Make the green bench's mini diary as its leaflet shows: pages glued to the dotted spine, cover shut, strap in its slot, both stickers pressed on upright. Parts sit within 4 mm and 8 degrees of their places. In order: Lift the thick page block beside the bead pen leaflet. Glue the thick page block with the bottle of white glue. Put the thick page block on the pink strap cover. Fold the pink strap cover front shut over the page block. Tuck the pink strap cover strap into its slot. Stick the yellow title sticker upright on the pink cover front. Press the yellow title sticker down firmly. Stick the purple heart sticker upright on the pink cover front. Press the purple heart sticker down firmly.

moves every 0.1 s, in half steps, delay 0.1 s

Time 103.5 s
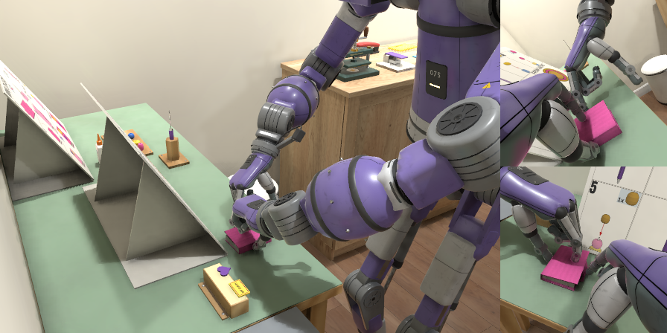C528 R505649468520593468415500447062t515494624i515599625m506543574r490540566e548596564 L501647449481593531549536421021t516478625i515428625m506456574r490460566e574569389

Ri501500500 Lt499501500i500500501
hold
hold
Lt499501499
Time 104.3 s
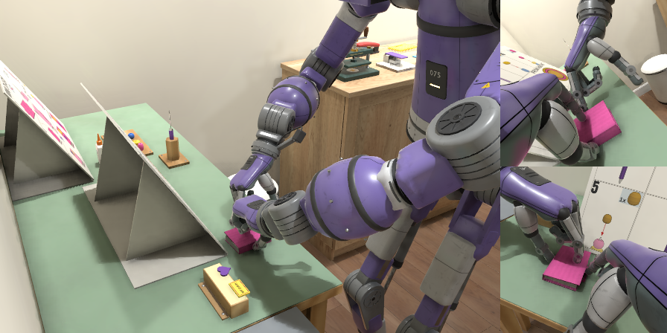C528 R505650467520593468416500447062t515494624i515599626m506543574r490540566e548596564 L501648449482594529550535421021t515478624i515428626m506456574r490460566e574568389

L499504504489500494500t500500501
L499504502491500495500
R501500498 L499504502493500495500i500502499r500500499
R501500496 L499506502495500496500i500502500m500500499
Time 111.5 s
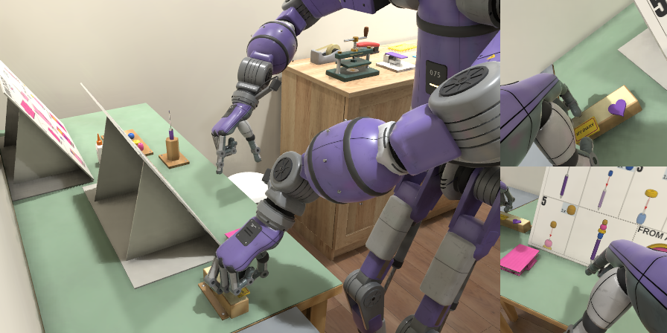C528 R493632499520593468416500446062t515494624i515599626m506543574r490540566e537561589 L497646408500600500586500551020t517477607i517429608m506457574r490460566e571556385

L500510500
hold
hold
Lt500497500i500502501
Lt500495500i500504501
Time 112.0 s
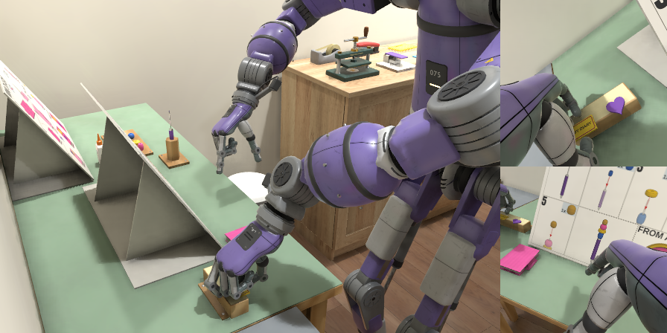C528 R494632499520593468416500446062t515494624i515599626m506543574r490540566e537561589 L496647407500600500586500551019t517477607i517429607m506457574r490460566e571557386

hold
Li500504501
Lt500498500i500504501
Li501504501
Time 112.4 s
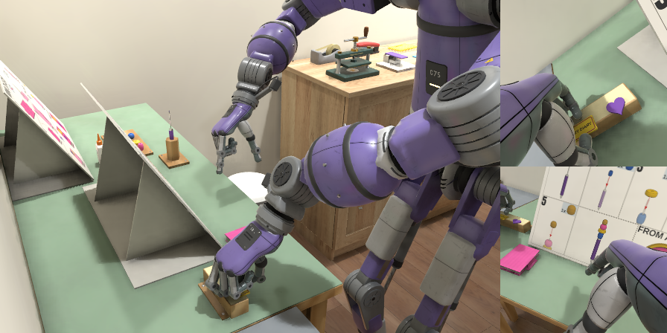C528 R494632499520593468416500446062t515494624i515599626m506543574r490540566e537561589 L496647407500600500586500551013t517472607i517433607m506457574r490460566e571557386

Lt501498500i501505501
Lt501497499i501505500
Lt500502499i500505500
Lt500500499i500501500
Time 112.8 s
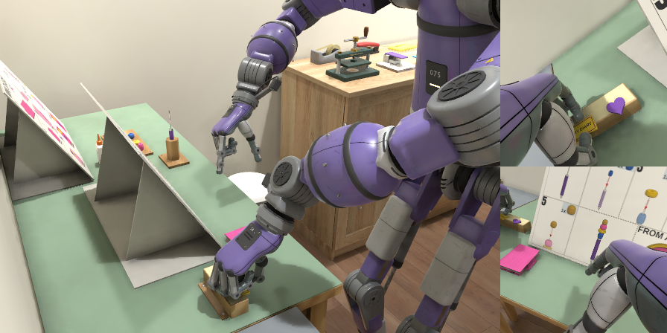C528 R494632499520593468416500446062t515494624i515599626m506543574r490540566e537561589 L496647407500600500586500551009t517471607i518438608m506457574r490460566e571557386

Lt500497499i500503499m500500498r500500499
Lm500500497r500500497
Lt500496499i500503499m500500497
Lm500500497r500500497
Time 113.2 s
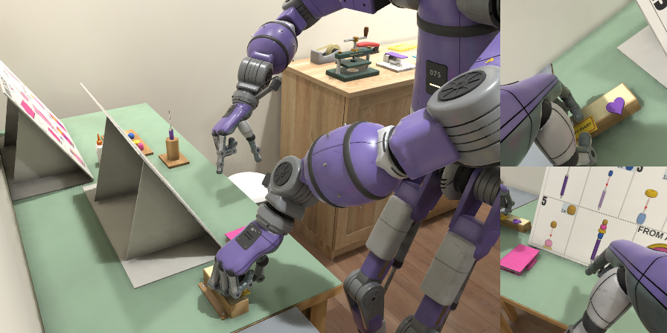C528 R494632499520593468416500446062t515494624i515599626m506543574r490540566e537561589 L496647408500600500586500551009t517471607i518438608m506456572r490460564e571557386

Lm500500497r500500497
Lm500500497
Lm500500497r500500497
L501502498
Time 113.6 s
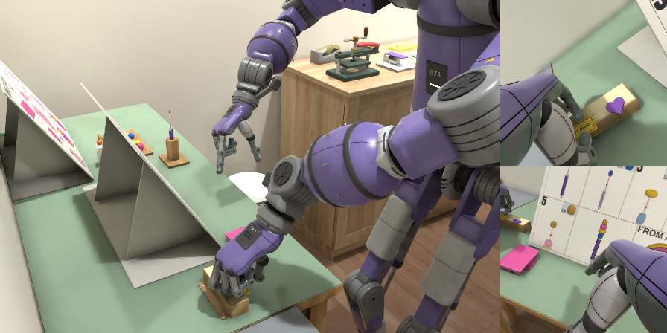C528 R494632499520593468416500446062t515494624i515599626m506543574r490540566e537561589 L496647408500600500586500551008t517470607i518437608m506456568r490460560e571557386

L501494498m500500497r500499498
L501486498
L500480500
L501478504i501505498m500499499r500499499
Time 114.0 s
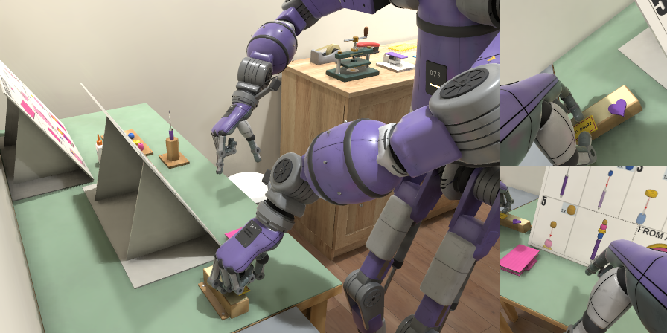C528 R493632499520593468416500446062t515494624i515599626m506543574r490540566e537561589 L497645407500600500586500551008t517470607i518437608m506456565r490459558e571556385

L500472517
L500466536500498500500e486480504
L497468569e472486520
L498480597501498498500e461502537
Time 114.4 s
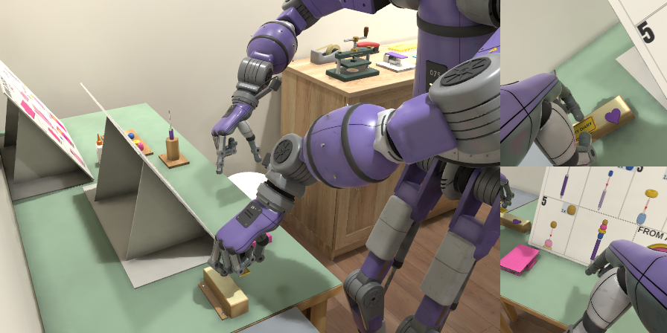C528 R494632499520593468416500446062t515494624i515599626m506543574r490540566e537561589 L497638413500600500586500552009t517470607i518438608m506455565r490458557e570553384

L498494614e454516554
L498508614500498500500e454526564
L499524604e459534568
L498534590500498500500
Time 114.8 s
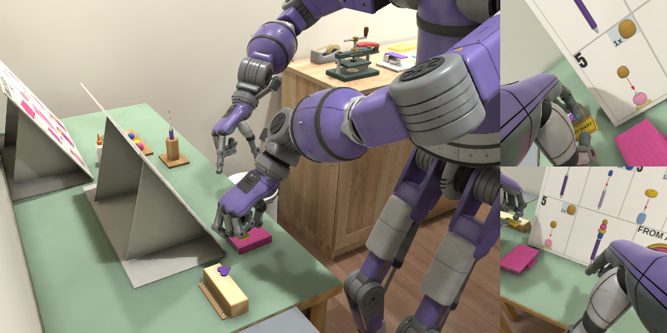C528 R493632499520593468416500446062t515494624i515599626m506543574r490540566e537561589 L496638438500600500585500553009t517470607i518438608m506455565r490458557e561556395

L500538561
L500530530500498500500
L502520513
hold
